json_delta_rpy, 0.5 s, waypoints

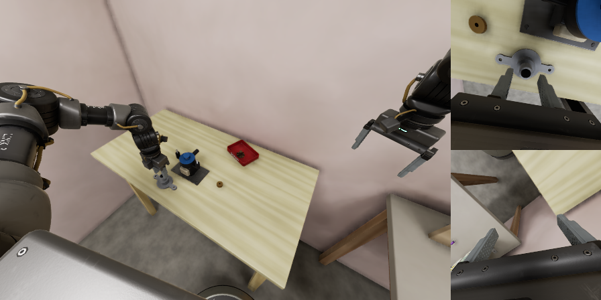R 558 -282 331, 0 0 -100, 64 77 0, 110. L 483 436 72, 0 0 -100, -25 -97 0, 46. Base. Camera 128 24 677, 68 21 -71, 30 -95 0

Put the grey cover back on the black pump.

{"right": {"position": {"x": 0.2, "y": 0.3, "z": -0.3}}, "left": {"position": {"x": -0.4, "y": -0.4, "z": -27.3}, "rotation": {"roll": 0.0, "pitch": 0.0, "yaw": -0.1}}, "base": {"forward": 0.1, "left": 0.0, "turn_left": 0.0}}
